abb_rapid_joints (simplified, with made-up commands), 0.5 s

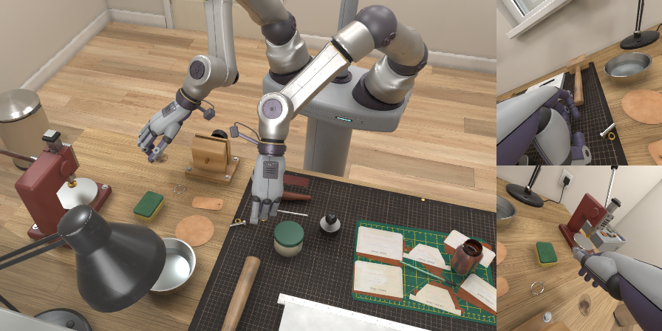R joints -10 37 106 -81 49 115, 610 -257 71, 1 -1 -100, 69 -72 1, 0, tips 71 105 88, 27 98 126, 6 102 133, -16 96 127. L joints -24 54 87 -77 41 110, 682 32 56, 8 -12 -99, -88 -47 -1, 6, tips 17 -31 113, 25 -71 114, 6 -36 98, -11 -31 88. Camera 1287 339 900, -62 -33 -71, -45 89 -2
T_ROB_R: MoveAbsJ [-9.7,36.9,105.9,-81.0,49.4,114.7], v10, fine, tool0;
T_ROB_R: g_MoveTo 0.0;
T_ROB_R: Set_thumb [71.1,105.4,87.7];
T_ROB_R: Set_index [27.2,98.3,125.6];
T_ROB_R: Set_middle [5.5,102.2,133.2];
T_ROB_R: Set_ring [-16.0,96.3,127.1];
T_ROB_L: MoveAbsJ [-23.9,53.7,86.6,-77.2,41.4,110.2], v10, fine, tool0;
T_ROB_L: g_MoveTo 6.3;
T_ROB_L: Set_thumb [17.3,-30.8,112.5];
T_ROB_L: Set_index [25.0,-71.3,113.8];
T_ROB_L: Set_middle [5.5,-36.0,98.3];
T_ROB_L: Set_ring [-10.9,-30.8,88.0];

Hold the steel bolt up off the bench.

T_ROB_R: MoveAbsJ [-7.5,35.5,106.3,-78.9,54.4,122.9], v100, fine, tool0;
T_ROB_R: Set_thumb [70.7,105.5,87.9];
T_ROB_R: Set_index [27.3,98.2,125.6];
T_ROB_R: Set_middle [5.5,102.4,133.2];
T_ROB_R: Set_ring [-15.7,96.6,127.0];
T_ROB_L: MoveAbsJ [-26.7,60.7,80.7,-76.0,45.4,114.5], v100, fine, tool0;
T_ROB_L: g_MoveTo 6.0;
T_ROB_L: Set_thumb [17.2,-30.6,112.6];
T_ROB_L: Set_index [24.7,-71.5,113.9];
T_ROB_L: Set_middle [5.5,-36.2,99.1];
T_ROB_L: Set_ring [-10.9,-31.3,87.9];
